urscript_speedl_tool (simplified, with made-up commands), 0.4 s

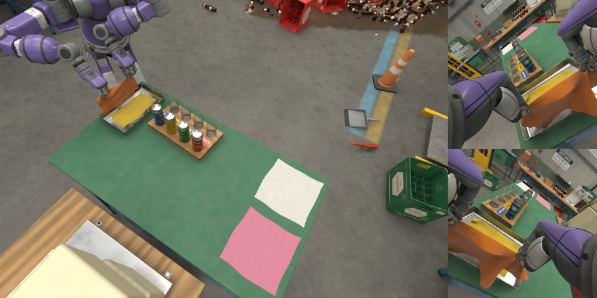R -523 879 843, 1 100 -1, 83 -1 -56, 0, tips 12 36 123, 21 43 123, 4 46 125, -13 47 122. L -440 879 975, 1 100 -1, -83 1 56, 0, tips 18 -36 123, 17 -48 125, 5 -42 123, -13 -47 122. Base. Camera 1035, 5 85 53, 100 -6 0

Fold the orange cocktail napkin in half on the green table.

right: speedl(in_tool([0.002, 0.027, 0.047, -0.06, 0.01, -0.01]), a=5)
right: rq_move(255)
right: set_thumb([0.000, 0.000, 0.000])
right: set_index([0.000, 0.000, 0.000])
right: set_middle([0.000, 0.000, 0.000])
right: set_ring([0.000, 0.000, 0.000])
left: speedl(in_tool([-0.002, -0.028, 0.044, 0.07, -0.01, 0.00]), a=5)
left: rq_move(255)
left: set_thumb([0.000, 0.000, 0.000])
left: set_index([0.000, 0.000, 0.000])
left: set_middle([0.000, 0.000, 0.000])
left: set_ring([0.000, 0.000, 0.000])
set_base([0.000, 0.000, 0.000])
